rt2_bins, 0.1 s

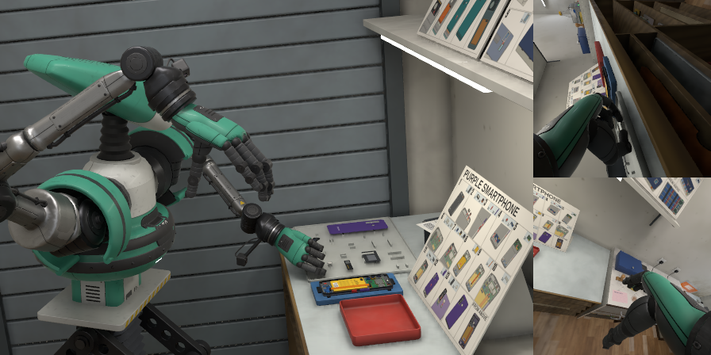R 414 -413 1301, 0 0 -100, 100 0 0, 96, tips 15 -12 123, 21 106 124, 4 106 125, -13 107 122, -28 104 102. L 383 351 859, 71 39 -59, -48 88 0, 7, tips 17 -31 106, 18 -62 109, 7 -44 65, -10 -42 58, -22 -41 52. Base. Camera 797 -1554 1650, -26 93 -27, 96 25 -9

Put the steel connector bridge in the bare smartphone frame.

0 128 128 128 128 128 128 0 128 128 128 128 128 128 128 128 128 128 128 128 128 128 128 128 128 128 128 128 128 244 128 128 128 128 128 128 128 128 128 128 128 128 128 128 128 128 128 128
